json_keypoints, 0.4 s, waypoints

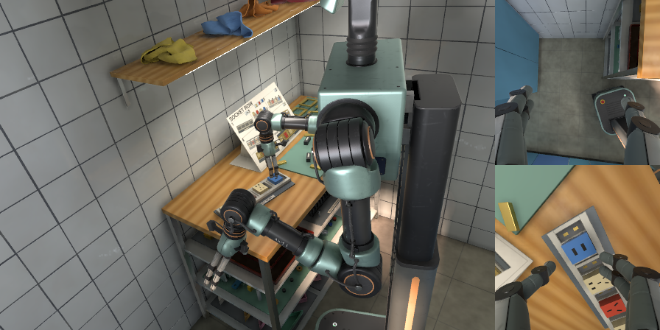R 432 -385 88, 0 0 -100, -49 87 0, 64, tips 0 -41 145, 12 40 146, -12 40 146. L 384 248 217, 29 0 -96, -35 -93 -11, 126, tips 0 75 145, 12 -74 147, -12 -74 147. Base. Camera 19 855 1011, 32 -77 -56, -95 -29 -15
{"right": {"points": [432.3, -386.0, 208.0, 453.1, -422.0, 87.8, 411.5, -348.8, 88.1], "thumb": [0.0, -41.2, 145.1], "index": [11.5, 40.2, 146.3], "middle": [-11.5, 40.1, 146.4]}, "left": {"points": [349.0, 247.9, 331.3, 358.9, 179.9, 208.8, 409.8, 316.0, 224.5], "thumb": [0.0, 75.1, 145.4], "index": [11.5, -74.1, 146.5], "middle": [-11.5, -74.1, 146.5]}, "base": [0.0, 0.0, 0.000]}

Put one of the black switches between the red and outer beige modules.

{"right": {"points": [351.7, -512.8, 206.6, 361.0, -553.6, 86.4, 342.8, -470.9, 86.8], "thumb": [0.0, -41.5, 145.1], "index": [11.5, 40.5, 146.3], "middle": [-11.5, 40.4, 146.4]}, "left": {"points": [349.2, 247.5, 331.4, 359.0, 179.6, 208.8, 409.9, 315.6, 224.6]}, "base": [0.1, 0.0, 0.000]}
